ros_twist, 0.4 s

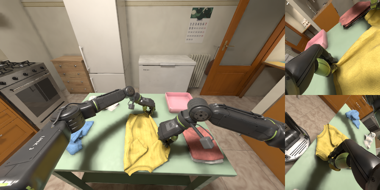R 337 -106 875, 2 -12 -99, -4 99 -13, 0, tips 14 40 125, 22 52 126, 2 48 125, -12 47 121, -28 49 109. L 563 -43 831, 1 -20 -98, -7 98 -20, 0, tips 16 -35 123, 21 -49 125, 4 -46 125, -12 -48 122, -27 -49 109. Base. Camera 111 1 1313, 81 2 -58, 2 -100 0

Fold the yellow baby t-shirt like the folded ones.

right_twist: {linear: {x: -0.002, y: 0.097, z: 0.037}, angular: {x: -0.15, y: -0.01, z: 0.10}}
right_gripper: {position: 0.000}
right_thumb: {thumb_x: 0.000, thumb_y: 0.000, thumb_z: 0.000}
right_index: {index_x: 0.000, index_y: 0.000, index_z: 0.000}
right_middle: {middle_x: 0.000, middle_y: 0.000, middle_z: 0.000}
right_ring: {ring_x: 0.000, ring_y: 0.000, ring_z: 0.000}
right_little: {little_x: 0.000, little_y: 0.000, little_z: 0.000}
left_twist: {linear: {x: 0.000, y: 0.031, z: 0.015}, angular: {x: -0.22, y: -0.02, z: 0.03}}
left_gripper: {position: 0.000}
left_thumb: {thumb_x: 0.000, thumb_y: 0.000, thumb_z: 0.000}
left_index: {index_x: 0.000, index_y: 0.000, index_z: 0.000}
left_middle: {middle_x: 0.000, middle_y: 0.000, middle_z: 0.000}
left_ring: {ring_x: 0.000, ring_y: 0.000, ring_z: 0.000}
left_little: {little_x: 0.000, little_y: 0.000, little_z: 0.000}
cmd_vel: {linear: {x: 0.000, y: 0.000}, angular: {z: 0.000}}
